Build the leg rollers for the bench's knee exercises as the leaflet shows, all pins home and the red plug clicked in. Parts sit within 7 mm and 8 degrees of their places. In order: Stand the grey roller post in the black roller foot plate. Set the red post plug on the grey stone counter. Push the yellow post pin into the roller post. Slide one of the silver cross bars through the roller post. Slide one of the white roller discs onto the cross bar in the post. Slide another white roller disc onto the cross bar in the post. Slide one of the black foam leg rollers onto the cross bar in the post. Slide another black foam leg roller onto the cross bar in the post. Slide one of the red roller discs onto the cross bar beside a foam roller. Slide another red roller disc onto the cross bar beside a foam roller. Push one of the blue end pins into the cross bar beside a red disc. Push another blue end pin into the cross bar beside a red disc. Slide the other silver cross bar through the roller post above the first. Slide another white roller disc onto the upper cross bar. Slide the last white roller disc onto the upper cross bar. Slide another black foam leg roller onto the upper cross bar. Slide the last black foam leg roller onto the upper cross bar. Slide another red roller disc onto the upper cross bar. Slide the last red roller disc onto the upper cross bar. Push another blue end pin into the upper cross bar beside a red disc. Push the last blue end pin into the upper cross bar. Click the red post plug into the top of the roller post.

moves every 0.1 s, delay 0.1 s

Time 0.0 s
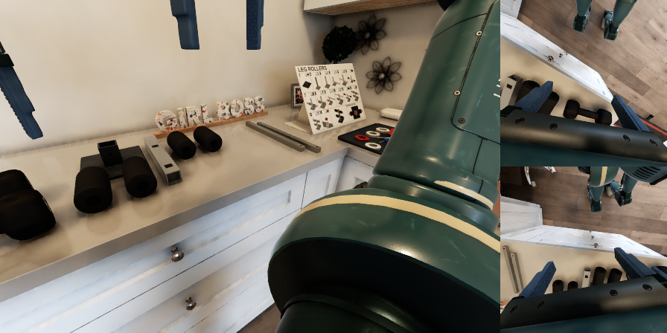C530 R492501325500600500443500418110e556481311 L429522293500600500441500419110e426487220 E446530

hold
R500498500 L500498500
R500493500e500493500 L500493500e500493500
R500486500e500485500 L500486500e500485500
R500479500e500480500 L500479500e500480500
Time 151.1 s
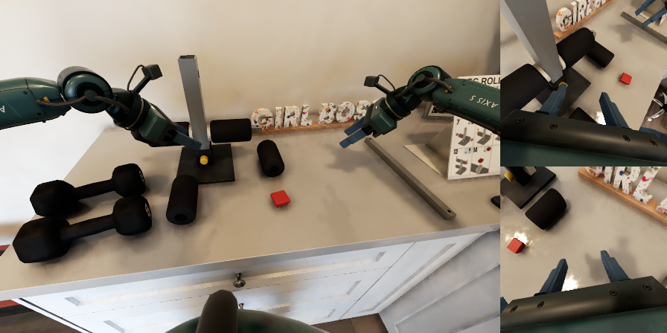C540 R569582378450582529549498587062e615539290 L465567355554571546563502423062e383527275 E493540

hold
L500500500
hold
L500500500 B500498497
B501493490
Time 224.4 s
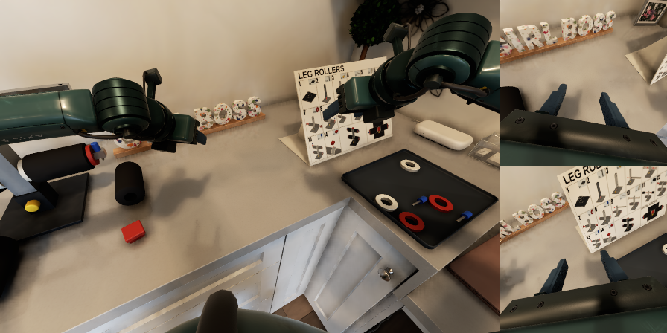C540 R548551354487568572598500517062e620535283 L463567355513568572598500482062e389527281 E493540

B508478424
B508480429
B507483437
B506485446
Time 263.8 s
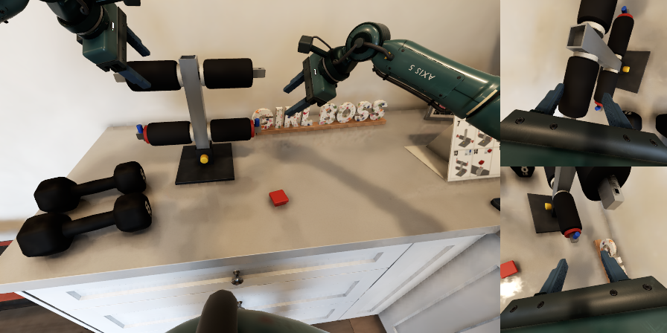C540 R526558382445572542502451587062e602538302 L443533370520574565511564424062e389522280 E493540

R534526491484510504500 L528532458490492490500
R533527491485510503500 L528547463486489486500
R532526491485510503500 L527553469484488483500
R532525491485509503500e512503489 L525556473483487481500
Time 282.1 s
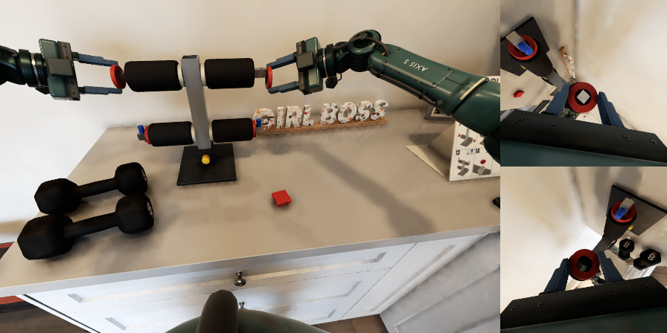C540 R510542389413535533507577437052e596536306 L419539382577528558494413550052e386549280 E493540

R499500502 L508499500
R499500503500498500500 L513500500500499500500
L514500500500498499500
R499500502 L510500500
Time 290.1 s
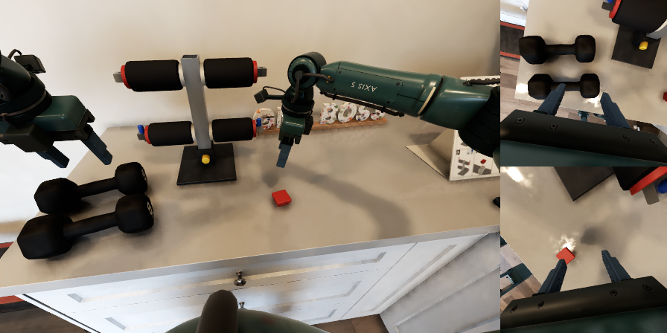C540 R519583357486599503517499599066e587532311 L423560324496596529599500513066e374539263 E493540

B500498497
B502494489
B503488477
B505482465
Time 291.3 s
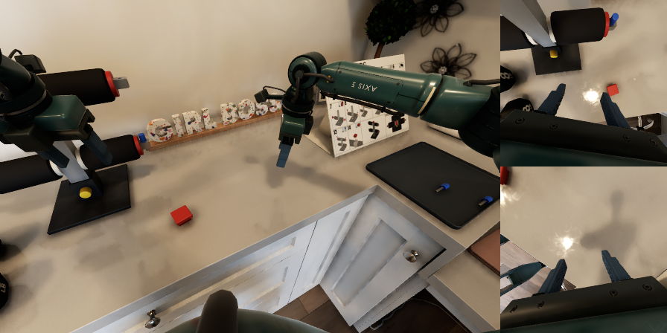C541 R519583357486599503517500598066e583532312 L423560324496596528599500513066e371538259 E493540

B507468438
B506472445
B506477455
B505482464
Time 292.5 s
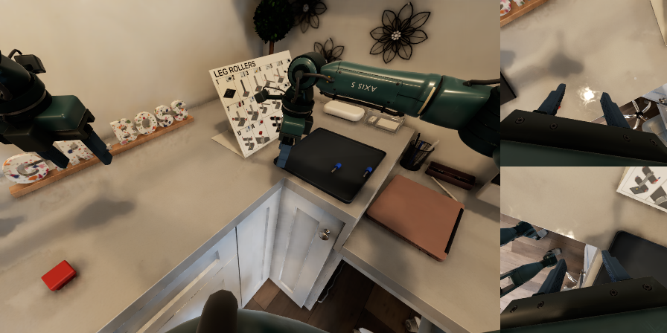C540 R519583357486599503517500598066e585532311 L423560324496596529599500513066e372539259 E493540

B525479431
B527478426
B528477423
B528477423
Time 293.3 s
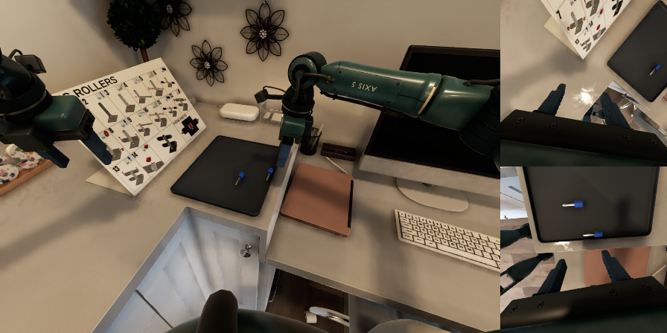C541 R519583357486599503517500598066e584532311 L423560324496596528599500513066e372538258 E493540

B516487457
B511491468
B506495481
hold
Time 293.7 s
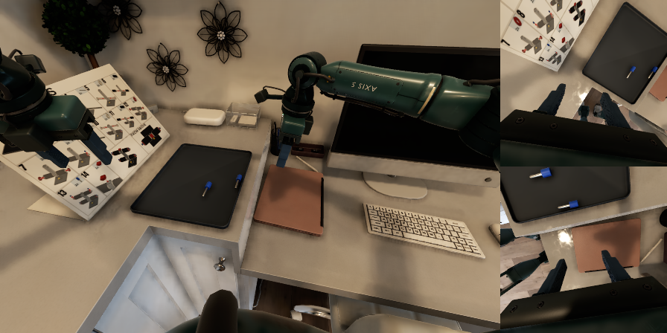C541 R519583357486599503517500598066e586532311 L423560324496596528599500513066e373538261 E493540

hold
hold
hold
hold
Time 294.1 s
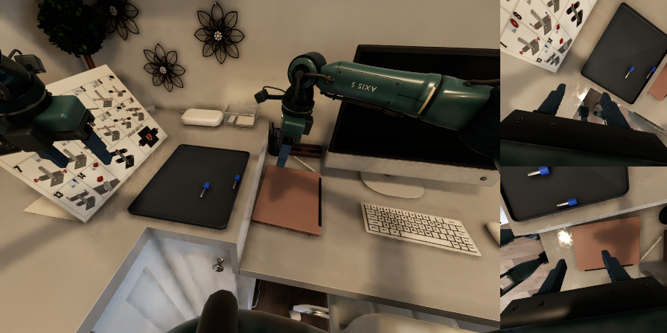C540 R519583357486599503517500598066e587532311 L423560324496596529599500513066e374539263 E493540

R488505500
R474511500
R461517500
R455519500
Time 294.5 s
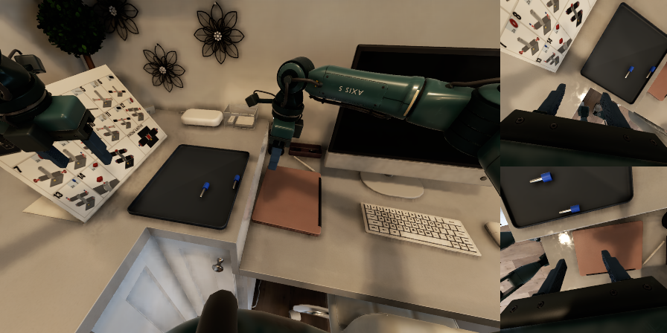C540 R512586357486599503517500598066e583533312 L423560324496596528599500513066e374539263 E493540

R453519500
R456518500
R464515500
R475511500
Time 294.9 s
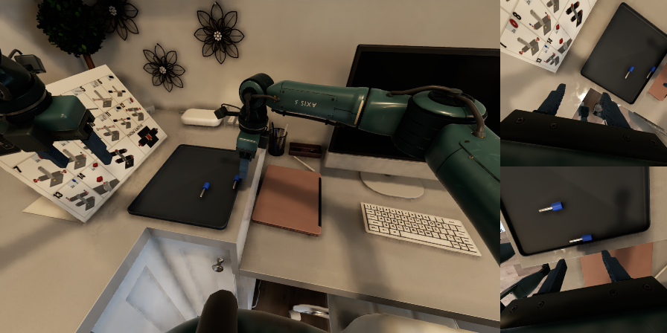C540 R493594357486599502517500598066e567537317 L423560324496596528599500513066e374539263 E493540

R487505500
hold
hold
R500500500
R499502500
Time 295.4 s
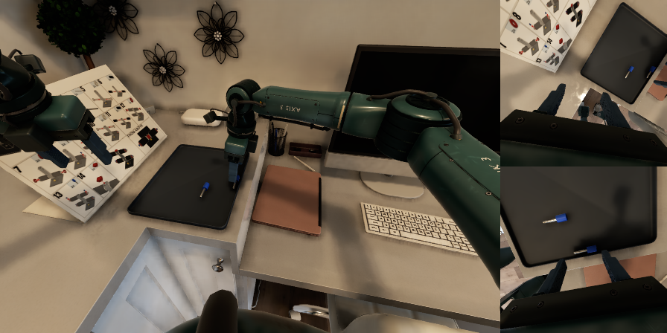C540 R488596357486599502517500598066e561539318 L423560324496596529599500513066e374539263 E493540

R497511501
R496521503
R496525503
R498523501
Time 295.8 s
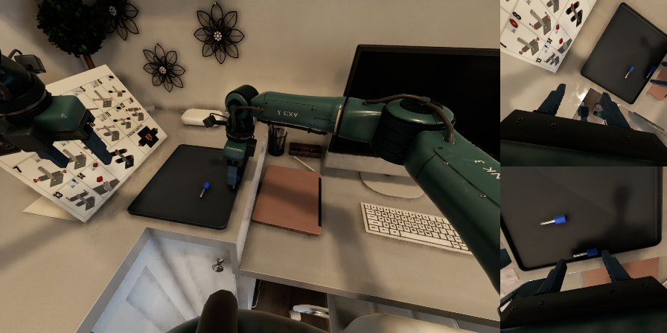C540 R487600357486599502517500598066e559541318 L423560324496596529599500513066e374539263 E493540

R499517500
R500513500
R500507500
hold
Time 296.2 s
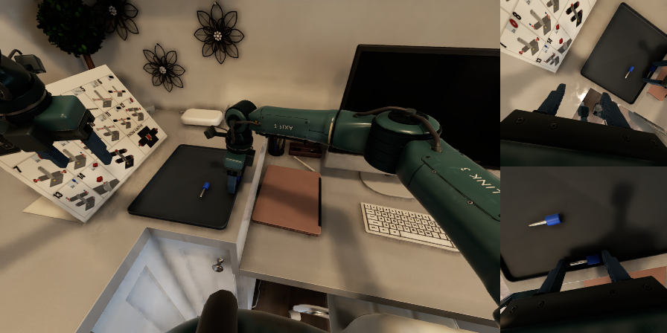C540 R486608358486599502517500598066e558545318 L423560324496596528599500513066e374539263 E493540

hold
R500500500500500500460
R500500500500500500460
R500500500500500500460
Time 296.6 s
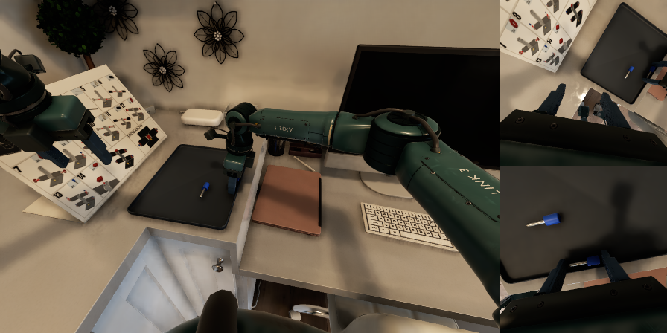C540 R486609358486599503517500598059e558545318 L423560324496596528599500513066e374539263 E493540

R500500500500500500460
R500500500500500500490
R500500500500500500490
R500500500500500500490
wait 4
R495497502
R490496504
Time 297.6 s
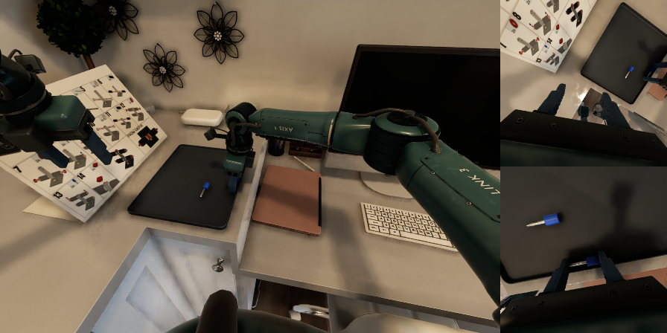C540 R486609358486599503517500598053e558545318 L423560324496596528599500513066e374539263 E493540

R489499504
R492503503
R496503502
hold
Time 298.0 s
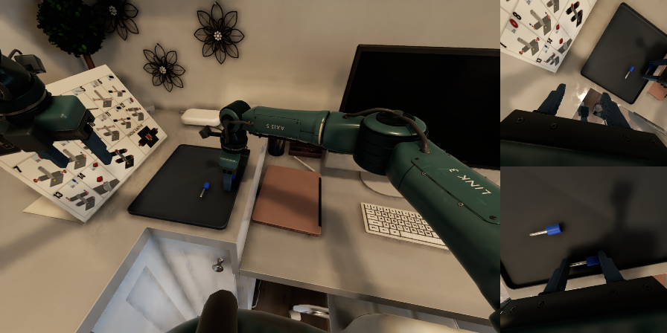C540 R482608359486599502517500598053e553545318 L423560324496596528599500513066e374539263 E493540

hold
hold
R500500500500500500513
hold
hold
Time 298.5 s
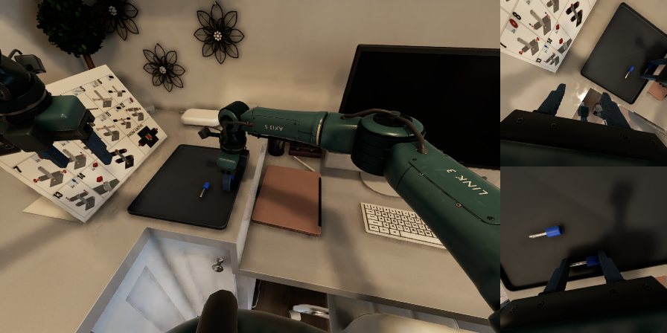C540 R482609359486599503517500598056e553546317 L423560324496596528599500513066e374539263 E493540

hold
R500492500500501500500
R500479500500503500500
R501475501498511500460
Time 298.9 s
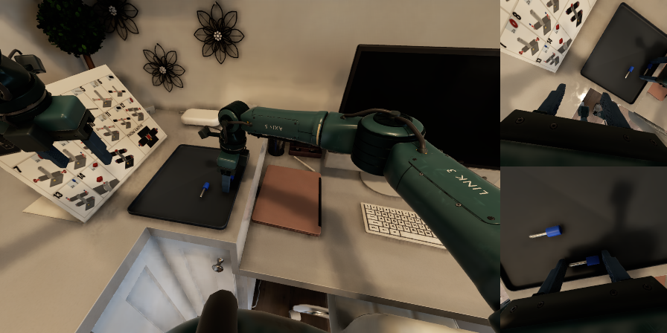C540 R482608359486599503518500598066e553545317 L423560324496596528599500513066e374539263 E493540

R503483502496524501460
R503492502494533501460
R504495503493537501467
R504496503493539501500
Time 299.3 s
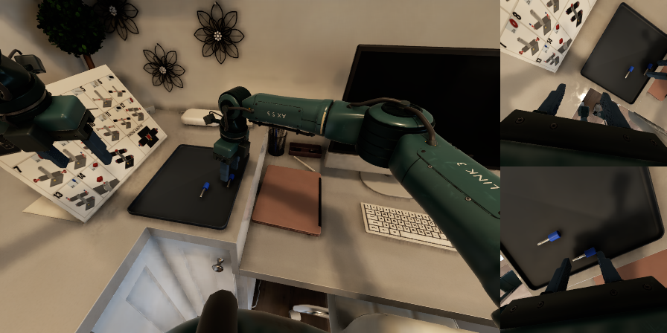C540 R483600360486599502546505588045e554541318 L423560324496596528599500513066e374539263 E493540

R504497503493538501500
R504496503493538501500
R504496503493539501500
R503496502494538501500e503495500
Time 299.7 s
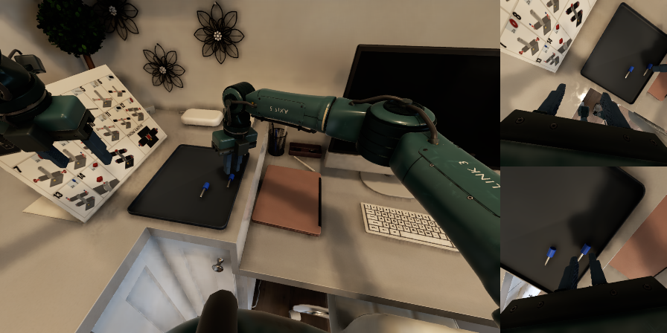C540 R485598361485599499586514549021e554541318 L423560324496596528599500513066e374539263 E493540

R503496503494537501500e504493499
R503497503494532501500
R503497502495525501500
R502498501497516501500
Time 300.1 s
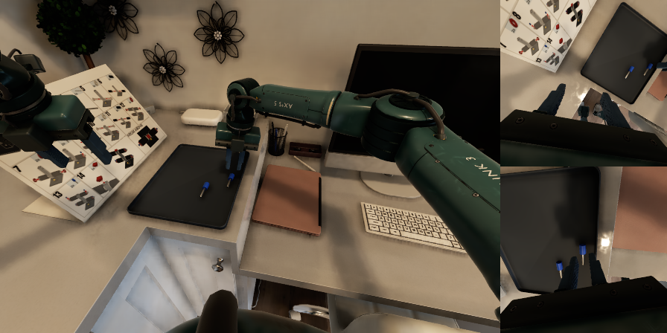C540 R486596362482598498598517498021e555538318 L423560324496596528599500513066e374538263 E493540

R501499500499507500500
hold
hold
hold
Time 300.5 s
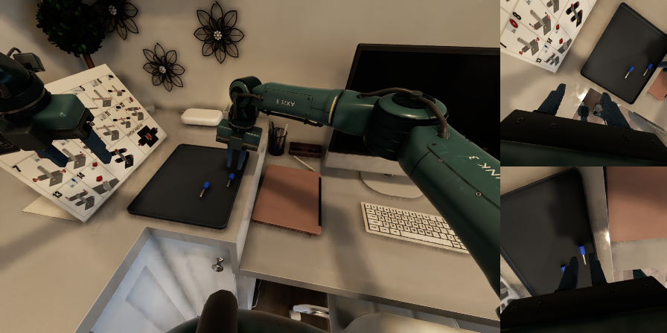C540 R486596363482598498597518483021e556538318 L423560324496596529599500513066e374538263 E493540

R495511501500502500500
R491521501500503500500
R492525501
R496521501500501501500
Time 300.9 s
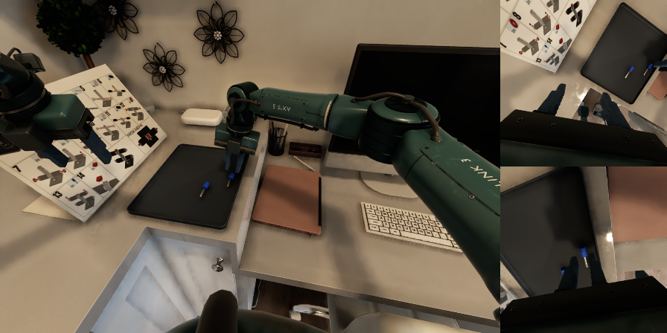C540 R485600363482598498597517481021e554540318 L423560324496596528599500513066e374538263 E493540

R499517500
R500512500
R500507500
hold
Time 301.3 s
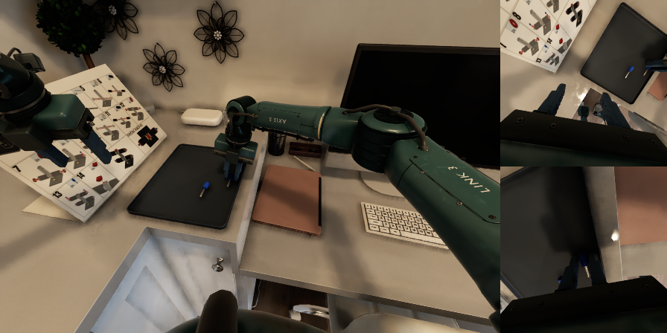C540 R483608363481598498596518480021e552544318 L423560324496596528599500513066e374538263 E493540

R500502500500500500479
hold
hold
hold
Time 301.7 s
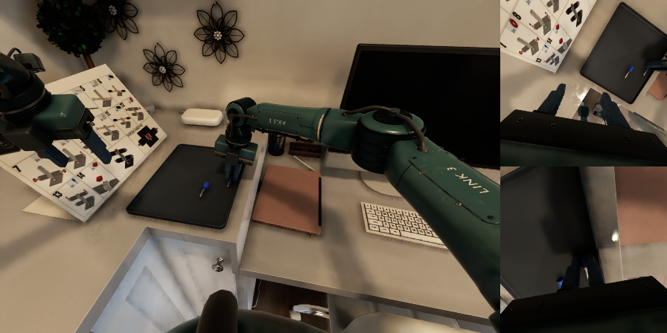C540 R483608363481598498596518480014e552544318 L423560324496596529599500513066e374538263 E493540

hold
hold
R500487500 L506505505499501500460
R500471500501499501500 L513511509497503500460
R502458503507495504500 L519516513495504500460
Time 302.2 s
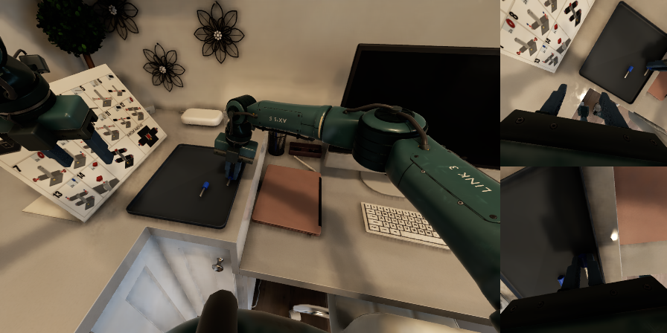C540 R484604363481598499596518480014e553544318 L425561325496596527599500512057e374539264 E493540

R505456505514489508500 L522518515495505500468
R507454507521484512500 L525521517495505501500
R508453508526481515500 L527522518494505501500
R508451507528479516500 L528522519494506500500
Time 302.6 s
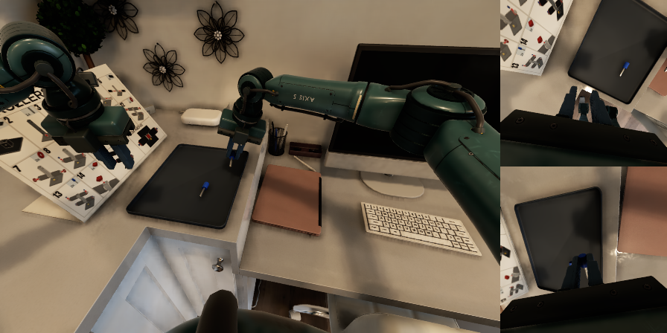C540 R486585365467593517594533503014e566535317 L434569332497598520600502505021e381541274 E493540

R508450506529478517500 L527523519494506500500
R508450506529478517500 L527523519495506500500
R508451505528478517500 L527523519495506500500
R508450504528478516500 L527522519494505500500
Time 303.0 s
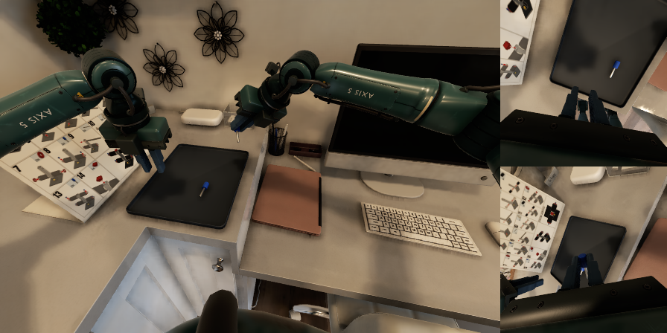C540 R489564368437568537576544548014e587535311 L446579340499599511600502496021e391544285 E493540

R508450503528479516500 L526522519494505500500
R509449502529479517500 L526522519495506500500
R509450501529478517500 L525521518495506500500
R509452500528479516500 L523519516495505500500
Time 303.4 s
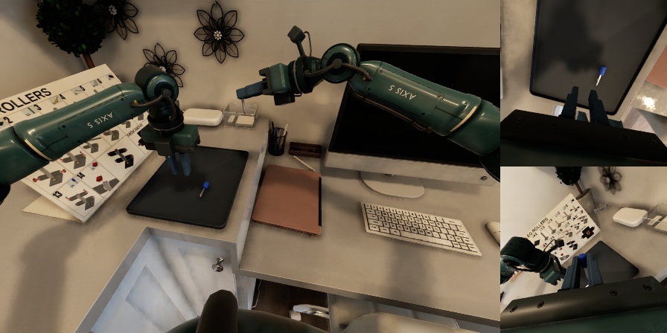C540 R493542369413534535546531583014e598543305 L457589348499600502599501487021e404547293 E493540

R509454500526480515500 L520517514496504500500
R507462499522484512500 L516514511497503500500
R505472498517488509500 L513510509497503500500
R503485498510493505500 L508506505
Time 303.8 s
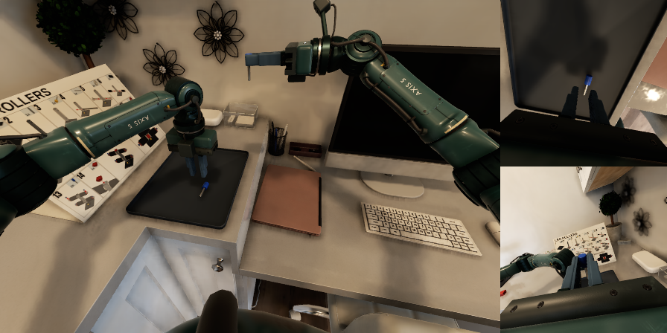C540 R498523368401504517517503599014e593555307 L466596354499600495598500481021e418549300 E493540

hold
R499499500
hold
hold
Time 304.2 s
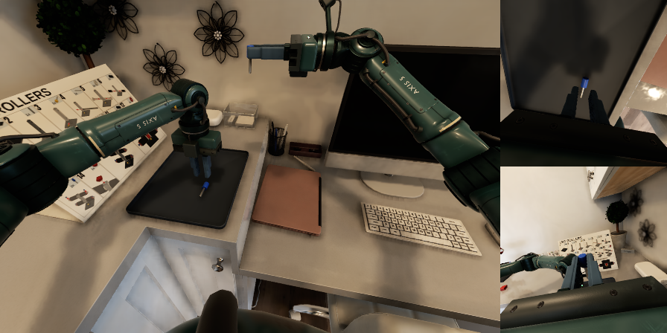C540 R498521368401502514514500599014e592556307 L467596354499600494598500481021e419549300 E493540

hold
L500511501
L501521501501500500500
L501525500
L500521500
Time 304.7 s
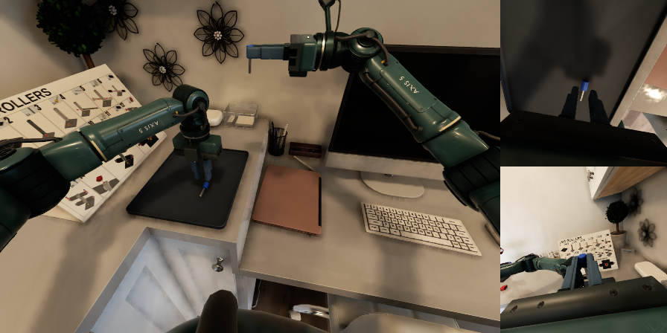C540 R498522368401502514514500599014e592555307 L467601354499600495598500481021e419551300 E493540

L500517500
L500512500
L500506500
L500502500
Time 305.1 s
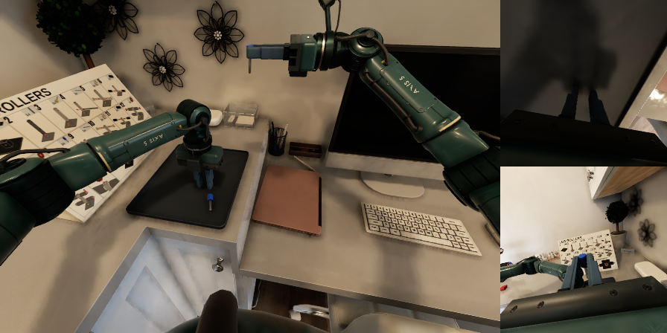C540 R498522368401502514514500599014e592555307 L467608354499600495598500481021e419555299 E493540

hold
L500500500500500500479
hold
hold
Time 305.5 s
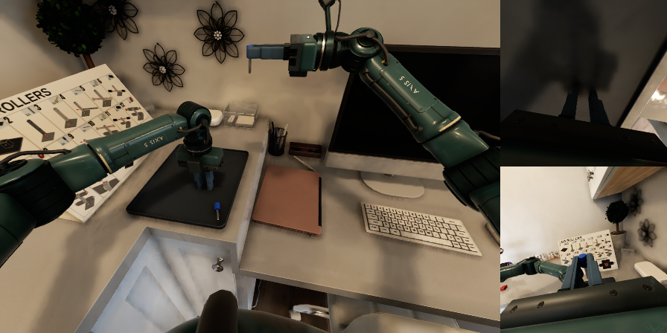C540 R498522368401502514515500599014e592555307 L467609354499600495598500481019e419555299 E493540

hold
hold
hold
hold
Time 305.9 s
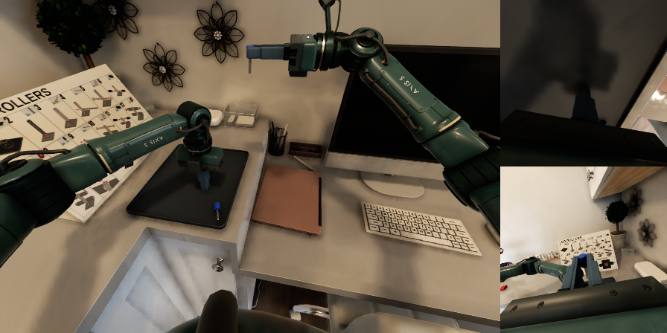C540 R498522368401502514515500599014e592555307 L467608354499600495598500481000e419555299 E493540

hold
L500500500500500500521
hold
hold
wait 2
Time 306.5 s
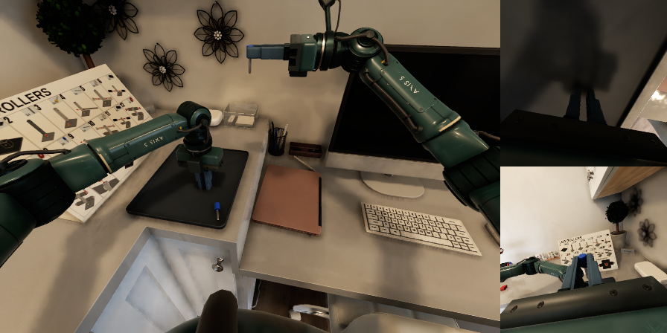C540 R498522368401502514515500599014e592555307 L467608354499600495598500481016e419555299 E493540

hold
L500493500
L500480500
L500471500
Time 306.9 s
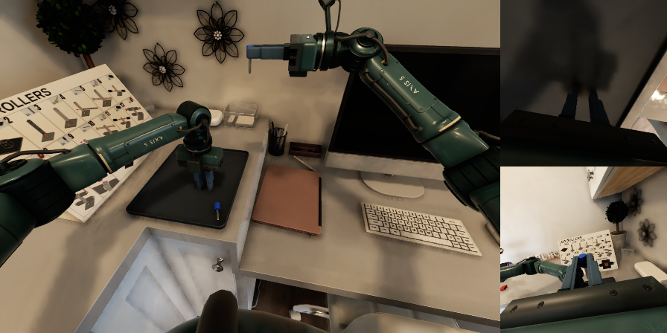C540 R498522368401502514514500599014e592555307 L467608354499600495598500481021e419555299 E493540

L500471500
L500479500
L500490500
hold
